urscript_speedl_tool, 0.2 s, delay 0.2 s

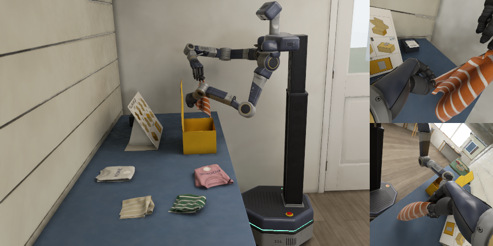R 91 410 2413, 11 99 -12, 30 -15 -94, 0, tips 14 43 125, 21 53 126, 3 49 126, -13 47 121, -27 49 110. L 40 554 2345, 26 64 72, 94 -1 -33, 0, tips 15 -44 122, 22 -56 124, 4 -57 125, -12 -53 122, -27 -56 109. Base. Camera 728, -1 29 96, 100 4 0

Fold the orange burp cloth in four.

speedl(in_tool([-0.013, -0.034, 0.002, 0.06, -0.15, 0.56]), a=5) # right
rq_move(255) # right
set_thumb([0.000, 0.000, 0.000]) # right
set_index([0.000, 0.000, 0.000]) # right
set_middle([0.000, 0.000, 0.000]) # right
set_ring([0.000, 0.000, 0.000]) # right
set_little([0.000, 0.000, 0.000]) # right
speedl(in_tool([-0.010, 0.001, -0.035, 0.05, -0.26, -0.05]), a=5) # left
rq_move(255) # left
set_thumb([0.000, 0.000, 0.000]) # left
set_index([0.000, 0.000, 0.000]) # left
set_middle([0.000, 0.000, 0.000]) # left
set_ring([0.000, 0.000, 0.000]) # left
set_little([0.000, 0.000, 0.000]) # left
set_base([0.000, 0.000, 0.00])
